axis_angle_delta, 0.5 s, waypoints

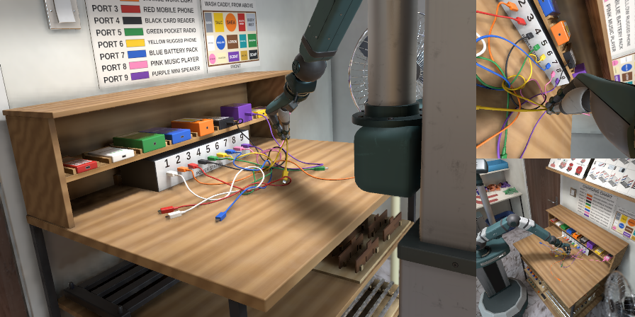R 417 623 880, 38 5 -92, 9 99 9, 0, tips 16 43 126, 24 49 125, 7 49 127. Base. Camera -554 8 1117, 75 61 -25, 61 -79 -8

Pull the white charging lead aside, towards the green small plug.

position: -0.4 -0.5 0.6; rotation: -0.76 -0.18 0.62 5.2; thumb: 0.0 1.1 -0.3; index: -0.2 -0.5 -0.1; middle: -0.1 -0.6 -0.3
base: 0.0 0.0 0.0
